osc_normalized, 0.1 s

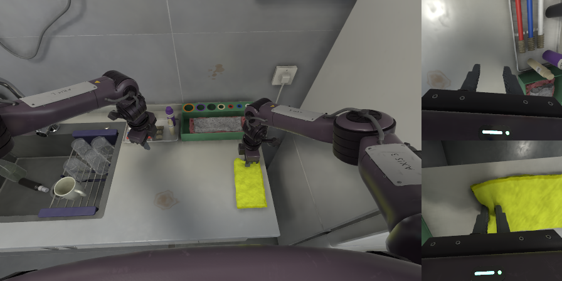R 518 -175 16, -9 -1 -100, -100 -1 9, 13. L 567 208 128, 9 1 -100, 94 -33 8, 42. Base. Camera 129 -3 768, 56 -3 -83, -5 -100 0

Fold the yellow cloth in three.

[0.000, 0.000, 0.000, 0.000, 0.000, 0.000, 0.82, 0.000, 0.000, 0.000, 0.000, 0.000, 0.000, 0.24, 0.000, 0.000, 0.000]
